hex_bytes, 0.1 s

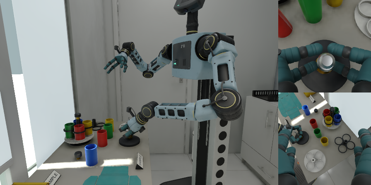R -151 44 1026, -36 66 -66, -84 7 53, 112, tips 19 -66 131, 19 66 131, -19 66 131, -19 -66 131. L -74 369 804, -55 70 44, 62 -1 78, 6, tips 19 12 106, 19 -10 105, -19 -19 110, -19 18 110. Base. Camera 411, 0 19 98, 100 2 0

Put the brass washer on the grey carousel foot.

800800800800800800000800800800800800800800800800800800800800800800800800800F36800800800800800800800800800800800800800800800
